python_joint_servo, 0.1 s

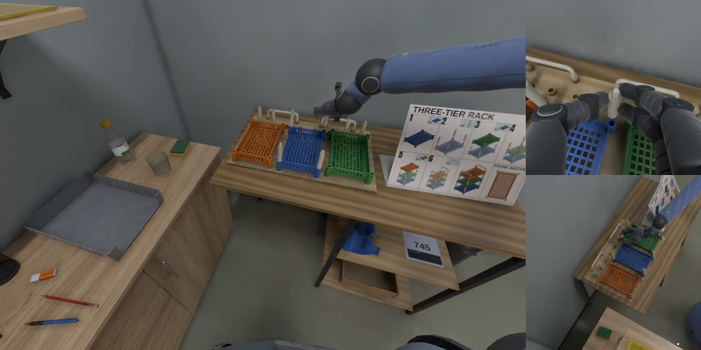R joints 111 49 -122 111 -44 -41 -124, 942 -324 156, 80 -9 -60, -11 -99 1, 11, tips 0 -17 176, 15 16 177, -15 17 178. Torso joints 652. Base. Camera 137 -10 629, 69 -3 -72, -5 -100 0
arm.servo_j([1.938, 0.859, -2.135, 1.929, -0.771, -0.708, -2.161])
arm.gripper.move(0.011)
arm.move_thumb(0.000, -0.017, 0.176)
arm.move_index(0.015, 0.016, 0.177)
arm.move_middle(-0.015, 0.017, 0.178)
torso.move(0.652)
base.move(0.000, 0.000, 0.000)

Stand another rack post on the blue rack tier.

arm.servo_j([1.936, 0.857, -2.133, 1.928, -0.784, -0.693, -2.153])
arm.gripper.move(0.000)
arm.move_thumb(0.000, -0.009, 0.173)
arm.move_index(0.015, 0.011, 0.176)
arm.move_middle(-0.015, 0.010, 0.175)
